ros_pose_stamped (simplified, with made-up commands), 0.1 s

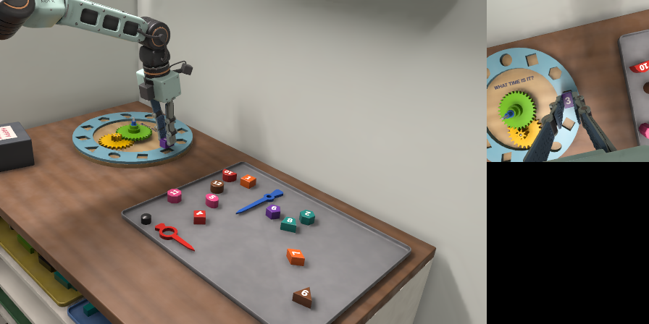R 738 112 67, 18 -1 -98, -4 -100 0, 21. Base. Camera -129 -754 639, 72 51 -46, 61 -79 8
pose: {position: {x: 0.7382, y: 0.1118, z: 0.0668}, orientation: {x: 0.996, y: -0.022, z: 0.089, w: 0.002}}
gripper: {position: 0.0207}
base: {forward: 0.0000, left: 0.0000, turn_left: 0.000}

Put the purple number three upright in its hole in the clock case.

pose: {position: {x: 0.7391, y: 0.1120, z: 0.0538}, orientation: {x: 0.996, y: -0.022, z: 0.090, w: 0.003}}
gripper: {position: 0.0000}
base: {forward: -0.0001, left: 0.0002, turn_left: 0.000}
